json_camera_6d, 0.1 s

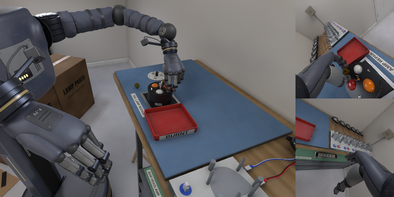R -135 117 328, -1 81 59, 98 11 -14, 96, tips 15 -12 123, 21 106 124, 4 106 125, -13 107 122, -28 104 102. L 90 -51 733, -1 81 59, -25 -58 78, 27, tips 15 -26 124, 24 -68 126, 7 -68 125, -10 -41 66, -22 -39 59. Base. Camera 497, 1 -81 -59
{"right": {"position": [-0.135, 0.117, 0.328], "rotation": [0.176, -0.580, 0.795, 0.984, 0.111, -0.137], "gripper": 0.096, "thumb": [0.015, -0.012, 0.123], "index": [0.021, 0.106, 0.124], "middle": [0.004, 0.106, 0.125], "ring": [-0.013, 0.107, 0.122], "little": [-0.028, 0.104, 0.102]}, "left": {"position": [0.090, -0.051, 0.733], "rotation": [-0.969, 0.135, -0.207, -0.247, -0.576, 0.779], "gripper": 0.027, "thumb": [0.015, -0.026, 0.124], "index": [0.024, -0.068, 0.126], "middle": [0.007, -0.068, 0.125], "ring": [-0.010, -0.041, 0.066], "little": [-0.022, -0.039, 0.059]}, "base": [0.000, 0.000, 0.000]}

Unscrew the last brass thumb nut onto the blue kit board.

{"right": {"position": [-0.135, 0.117, 0.327], "rotation": [0.176, -0.580, 0.795, 0.984, 0.111, -0.137], "gripper": 0.096, "thumb": [0.015, -0.012, 0.123], "index": [0.021, 0.106, 0.124], "middle": [0.004, 0.106, 0.125], "ring": [-0.013, 0.107, 0.122], "little": [-0.028, 0.104, 0.102]}, "left": {"position": [0.090, -0.051, 0.732], "rotation": [-0.983, -0.115, 0.142, 0.182, -0.584, 0.791], "gripper": 0.028, "thumb": [0.016, -0.026, 0.124], "index": [0.024, -0.068, 0.126], "middle": [0.007, -0.068, 0.125], "ring": [-0.010, -0.040, 0.065], "little": [-0.021, -0.039, 0.059]}, "base": [0.000, 0.000, 0.000]}
